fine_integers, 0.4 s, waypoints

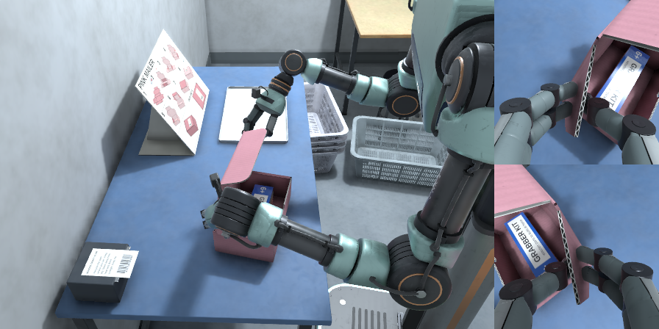R 482 -128 178, 36 58 -73, 80 -59 -7, 0, tips 0 -7 145, 12 7 146, -12 11 146. L 492 160 179, 32 -61 -73, -84 -53 7, 0, tips 0 7 145, 12 -6 146, -12 -10 146. Base. Camera 278 776 877, 18 -74 -65, -98 -22 -2
48195,-12764,17761,-23419,-11372,-8753,0,0,-662,14543,1151,678,14644,-1151,1081,14612,49244,16022,17863,22826,-12182,8526,0,0,750,14518,1151,-628,14581,-1152,-988,14627,0,0,0

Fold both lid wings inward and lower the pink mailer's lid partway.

45948,-10864,16680,-23380,-5627,-11020,4,0,470,13995,1152,-161,14305,-1151,25,14232,46963,14368,16812,23015,-6511,10674,0,0,-206,14098,1152,-98,14348,-1152,48,14274,8,7,-2
